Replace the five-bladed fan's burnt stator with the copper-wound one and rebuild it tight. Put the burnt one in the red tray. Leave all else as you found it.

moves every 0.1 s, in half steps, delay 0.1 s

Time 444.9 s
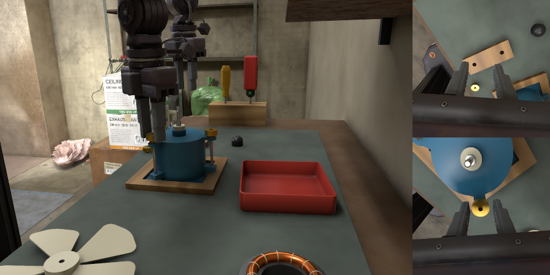C517 R472544399500600500564500423034e437449339 L483532473501600500574499433036e460422531

R497498498500482500500
R497498498500454500500
R497498498500428500500
R497498498500408500500
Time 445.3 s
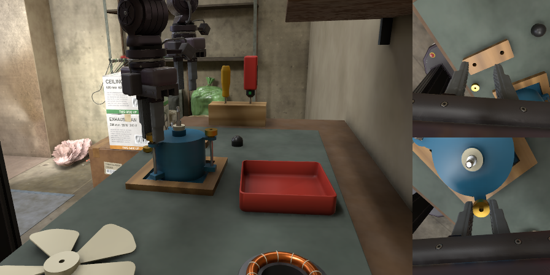C517 R472544399500600500579500438023e438447339 L483532473501600500574499433036e460422531

R497498498498400499500e514472508
R497498498498400499500
R497498498498400499500
R497498498498400499500
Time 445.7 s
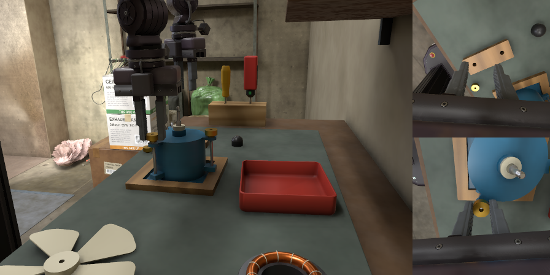C517 R472544399500600500600500509023e441441340 L483532473501600500574499433036e460422531

R497498498500400500500e513470513
R497498498500400500500
R497498498498400499500
R498498499498402499500
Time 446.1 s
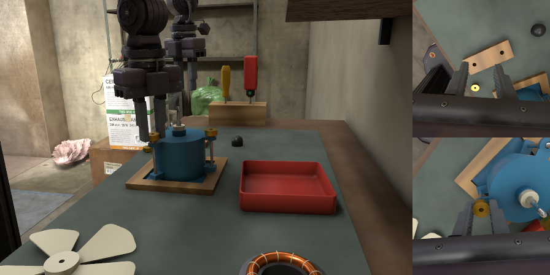C517 R472544399500600500572500570023e443436342 L483532473501600500574499433036e460421531

R498498499500400500500e514466521
R498498499500400500500
R498498499498400499500
R498498499498400499500e502492507
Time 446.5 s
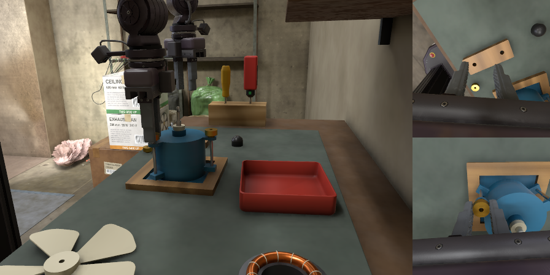C517 R472544399500600500494500600023e446428347 L483532473501600500574499433036e460422531

R498498499498400499500e498506499
R498498499500400500500
R498498499500400500500e500498503
R498498499500400500500e498504499
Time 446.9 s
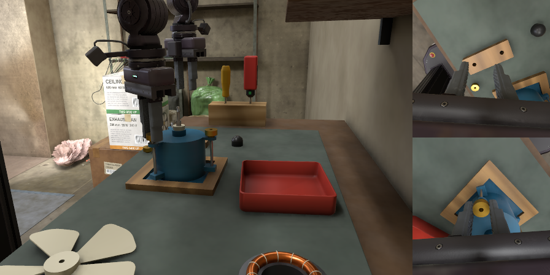C517 R472544399500600500433500574023e446427347 L483531473501600500574499433036e460421531

R498498499500400500500e498502499
R498498499500400500500e500500503
R498498499500400500500e500496503
R498498499500400500500e500500503 Le501504498
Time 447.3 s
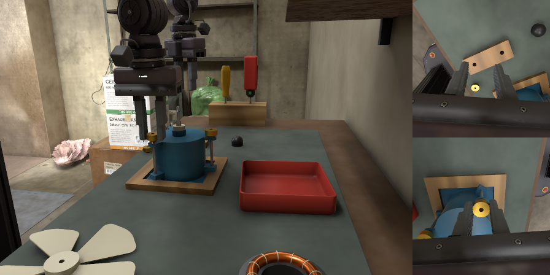C517 R472544399500600500400500497023e446427347 L483532473501600500574499432036e460422531

R498498499500400500500
R497498498500404500500
R496498499498420499500
R496498499500440500500
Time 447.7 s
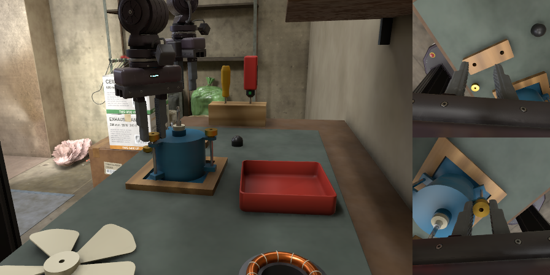C517 R472543399500600500428500430023e447424350 L483532473501600500574499433036e459422531

R497498498500468500500
hold
hold
hold
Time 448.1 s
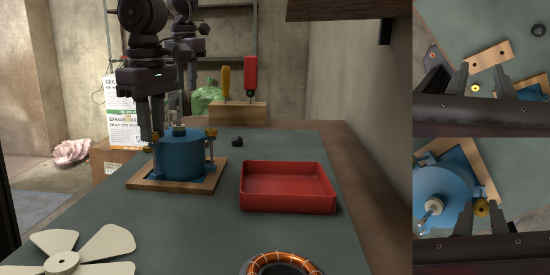C517 R472543399500600499444499417022e447422351 L483532473501600500574499433036e459422531

R498496499
R498494499
R497494498
R497494498
hold
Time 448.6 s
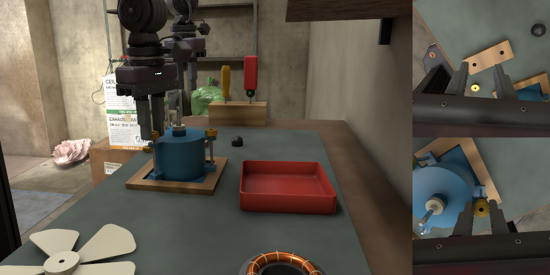C517 R472543399500600499444499417022e447422350 L483532473501600500574499433036e459422531

hold
hold
R494482498502502501500 L503500474502504501500
R487468495502504501500 L509500446502508501500
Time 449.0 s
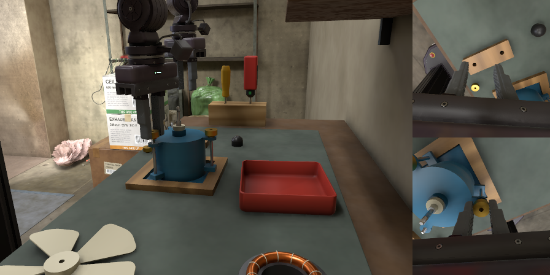C517 R472541399500600500443500418022e447421350 L484532471500600500573500432036e461422529

R471480485500506500500 L516502421500514500500e545500426
R453506476500508500500 L520504406500516500500
R439530470501512498500 L522502400500518500500
R431546468501514498500 L522504400500518500500
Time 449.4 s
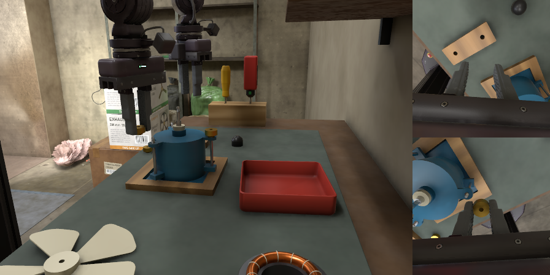C517 R465540395500600500439500421022e445419345 L488533455500600500566500425036e468422516

R431556468500514500500 L522506403500518500500
R437562473500514500500 L521506402498518499500
R446564478500512500500 L522508403498518499500
R456560481500510500500 L524510404500518500500
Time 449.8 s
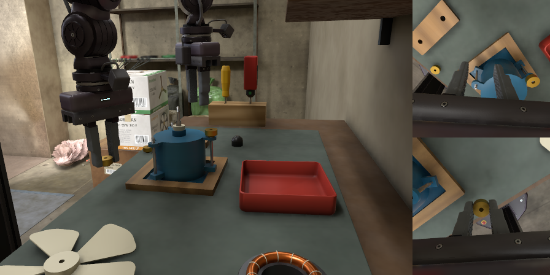C517 R449555389500600500430500428022e441430338 L494535430499600500553500415036e475426490

R474550487500508500500 L523512406498516499500
R488538496500506500500 L519514414498516499500
R496526502500504500500 L516518434500514497500
R499516502500504500515 L512522456500510497500
